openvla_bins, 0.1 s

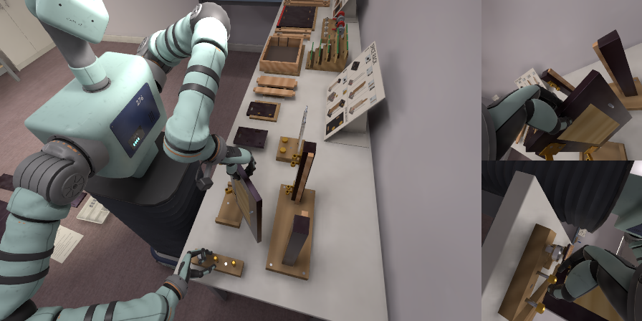R -91 300 691, 84 4 54, -33 -74 58, 16, tips 13 19 104, 13 59 105, 5 37 62. L 0 39 578, 5 61 79, -91 36 -22, 10, tips 13 -32 104, 17 -55 105, 4 -55 105. Base. Camera 795, -6 -61 -79

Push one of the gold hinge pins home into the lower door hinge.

130 128 129 128 128 128 52 128 128 128 128 128 128 128 128 128 131 128 128 127 135 138 0 128 128 128 128 128 128 128 128 128 128 128 128
